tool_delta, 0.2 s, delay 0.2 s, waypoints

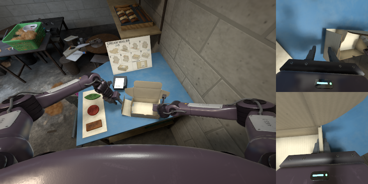R 166 738 359, 5 83 56, 99 0 -10, 9. L -146 686 362, 37 93 -3, 93 -37 -9, 41. Base. Head 0 56. Camera 765, 0 83 56, 100 0 0

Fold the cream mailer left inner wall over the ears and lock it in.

R496500505499502500491 L495551509499500500501 B500500500 E499500
